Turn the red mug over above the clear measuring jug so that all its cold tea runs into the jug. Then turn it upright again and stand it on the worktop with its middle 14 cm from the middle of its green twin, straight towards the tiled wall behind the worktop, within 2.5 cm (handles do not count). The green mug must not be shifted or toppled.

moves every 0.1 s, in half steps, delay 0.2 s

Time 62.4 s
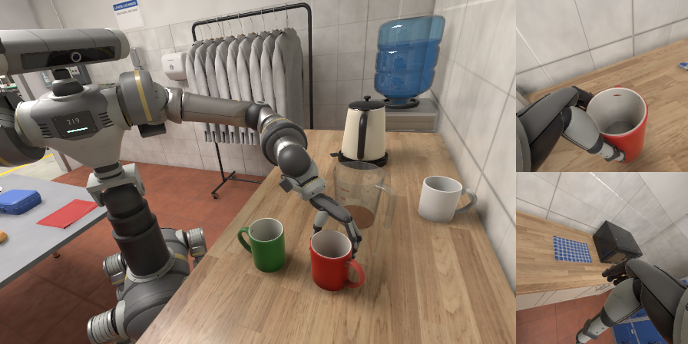C528 R402492351500600500535500406081t513490603i518589604m503590605r489590602l476588586e320474354 L528601347484589458408502539062t514501606i517423606m503430605r490430602l477428592e495556452

hold
L499500498t500472500i499521499m501506500
Lt501489501i499508500m500502500
L498498499t501500500i500499500m500500499
Lt501501500m500500499r500499500l500499500
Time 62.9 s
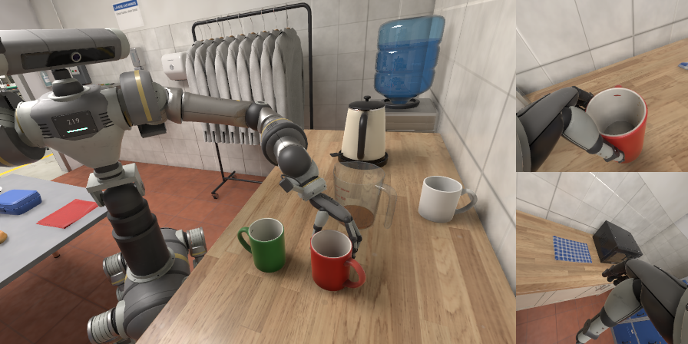C528 R402492351500600500535500406081t513490603i518589604m503590605r489590602l476588586e320474354 L528601347484589458408502539062t513501606i517423606m503429606r490430602l477428592e495556452

L500498500m500499500r500498500l500498500
Lt501500500i500500501l500498500
Lt501501500i500498500m500497500r500497500l500498500
Lt501507498i500494499m500492500r500492500l500494498
Lt500514494i500491498m500486500r500488500l500489496
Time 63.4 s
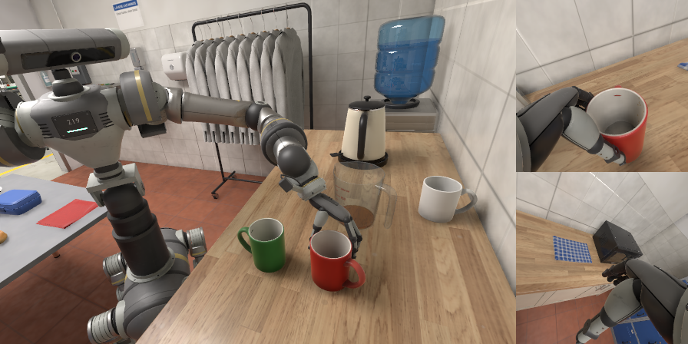C528 R402492351500600500535500406081t513490603i518589604m503590605r489590602l476588586e320474354 L528601347484589458408502539067t513504605i517420606m503427605r490428602l477426592e495556452

Lt499517491i500488496m500481498r500483499l499486493
Lt499514493i500488495m500483496r500484497l499484490
L501490504t499509494i500490494m500486494r500487496
L504476507t500504498r500490495
L506454515t500500499r500493496
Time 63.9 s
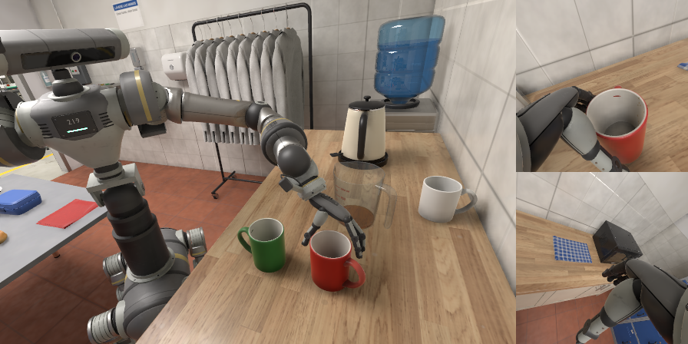C528 R402492351500600500535500406081t513490603i518589604m503590605r489590602l476588586e320474354 L528601347484589458408502539080t513522597i517406601m503406603r490408601l477410584e495555452

L508436521t500498501
L509422522t500498501
L511412522499500498500t501498502
L510410520t500498501l500497498
L508412519
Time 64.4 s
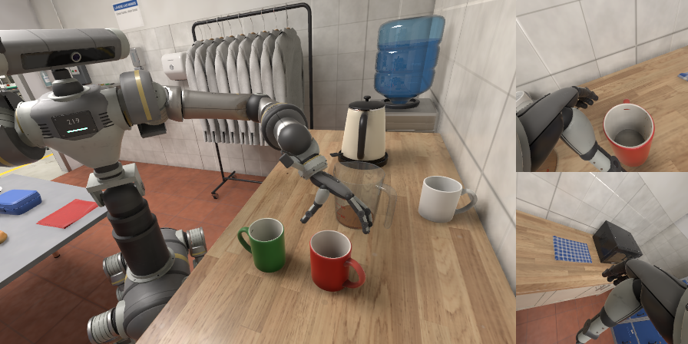C528 R401492351500600500535500406081t513490603i518589604m503590605r489590602l476588586e320474354 L530585351484589458408502539080t513522597i517401598m503400599r489400596l477408583e496547457

L506430515l499497498
L505450511l499497497
L502474506
hold
hold
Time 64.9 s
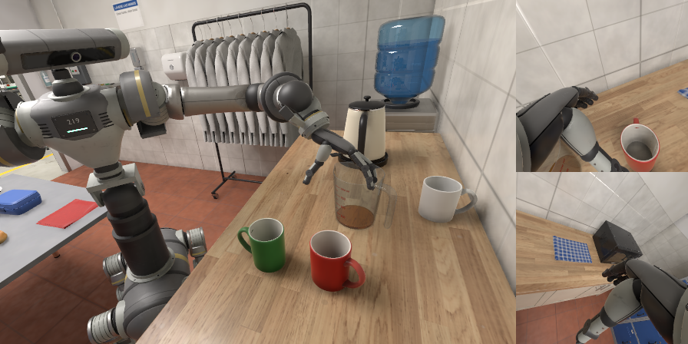C528 R402492351500600500535500406081t513490603i518589604m503590605r489590602l476588586e320474354 L532566356485589458408503539080t513520598i517401598m503400599r489400596l477405580e497542460

hold
hold
hold
L502502499
hold
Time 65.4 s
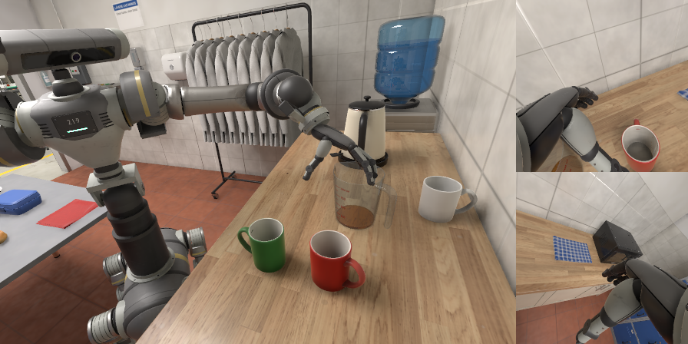C528 R402492351500600500535500406081t513490603i518589604m503590605r489590602l476588586e320474354 L531566356485589458408503539080t513520598i517401598m503400599r489400596l477405581e497542460

hold
hold
hold
hold
hold
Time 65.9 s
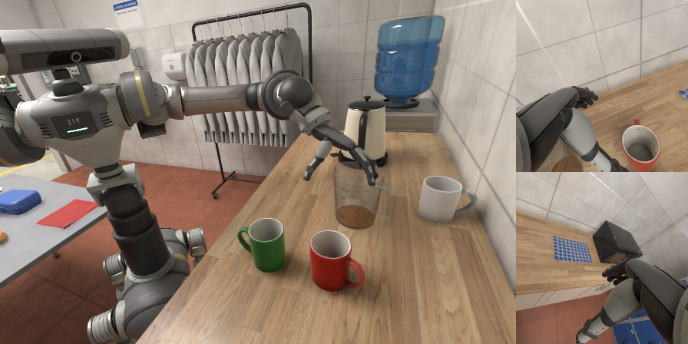C528 R401492351500600500535500406081t513490603i518589604m503590605r489590602l476588586e320474354 L532566356485589458408503539080t513520598i517401598m503400599r489400596l477405580e497542459

hold
hold
hold
hold
hold
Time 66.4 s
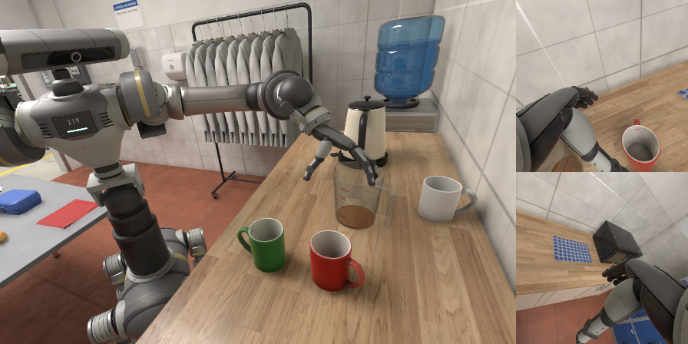C528 R401492351500600500535500406081t513490603i518589604m503590605r489590602l476588586e320474354 L532566356485589458408503539080t513520598i517401598m503400599r489400596l477405580e497542459

hold
hold
hold
hold
hold
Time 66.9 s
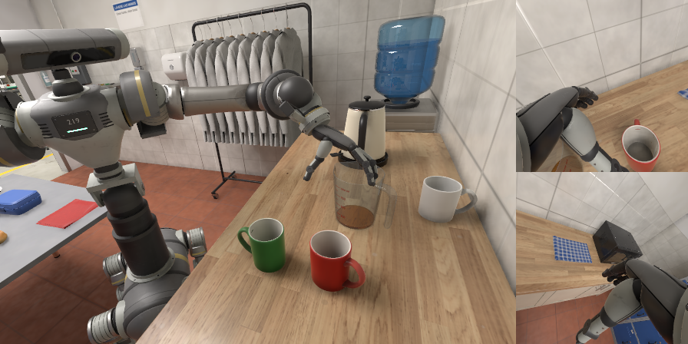C528 R401492351500600500535500406081t513490603i518589604m503590605r489590602l476588586e320474354 L532566356485589458408503539080t513520598i517401598m503400599r489400596l477404580e497542459

hold
hold
hold
hold
hold
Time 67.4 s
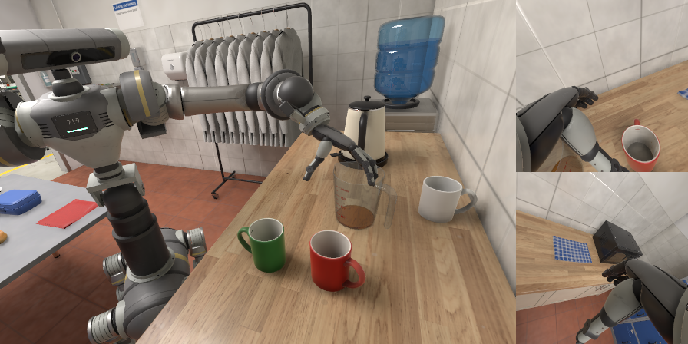C528 R402492351500600500535500406081t513490603i518589604m503590605r489590602l476588586e320474354 L532566356485589458408503539080t513520598i517401598m503400599r489400596l477404580e497542459

done
